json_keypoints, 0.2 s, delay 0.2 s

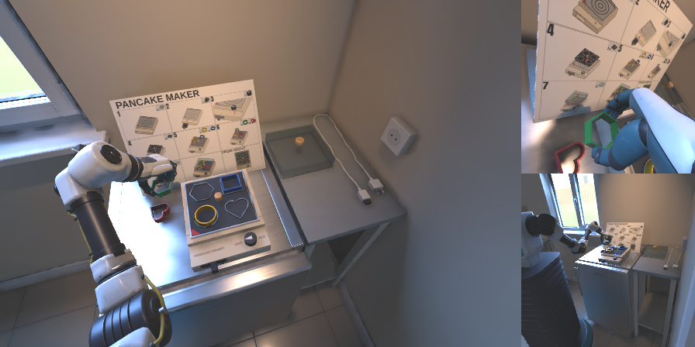R 578 -401 956, 0 0 -100, 43 -90 0, 51, tips 16 14 124, 24 79 125, 7 79 125, -10 43 56, -22 41 51. Base. Camera 76 -374 1503, 51 -39 -77, -60 -80 0
{"arm": {"points": [578.6, -401.6, 1075.9, 563.0, -369.3, 956.0, 593.2, -433.1, 955.7], "thumb": [15.6, 13.6, 124.2], "index": [24.0, 79.3, 125.0], "middle": [6.8, 79.3, 125.3], "ring": [-10.0, 43.1, 55.7], "little": [-21.8, 41.2, 50.8]}, "base": [0.0, 0.0, 0.000]}

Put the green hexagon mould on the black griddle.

{"arm": {"points": [522.5, -477.1, 1084.6, 515.8, -449.8, 964.6, 527.7, -504.7, 964.6], "thumb": [16.8, 28.6, 122.2], "index": [23.5, 71.8, 124.2], "middle": [6.5, 71.8, 124.0], "ring": [-10.1, 43.7, 55.5], "little": [-21.4, 41.3, 50.6]}}
